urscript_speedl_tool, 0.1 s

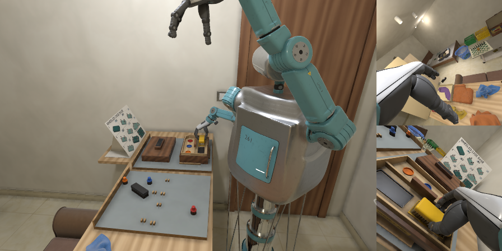R 92 744 1521, 3 100 -4, -99 3 10, 35, tips 15 21 124, 24 71 125, 6 71 125. L 8 19 663, -17 98 -10, 83 20 52, 96, tips 15 12 123, 21 -106 124, 4 -106 125. Base. Camera 847, 0 39 92, 100 1 0

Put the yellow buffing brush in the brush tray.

speedl(in_tool([0.006, -0.007, -0.001, -0.12, -0.01, 0.00]), a=5) # right
rq_move(201) # right
set_thumb([0.000, 0.000, 0.000]) # right
set_index([0.000, 0.000, 0.000]) # right
set_middle([0.000, 0.000, 0.000]) # right
speedl(in_tool([0.000, 0.000, 0.000, 0.00, 0.00, 0.00]), a=5) # left
rq_move(0) # left
set_thumb([0.000, 0.000, 0.000]) # left
set_index([0.000, 0.000, 0.000]) # left
set_middle([0.000, 0.000, 0.000]) # left
set_base([0.000, 0.000, 0.00])
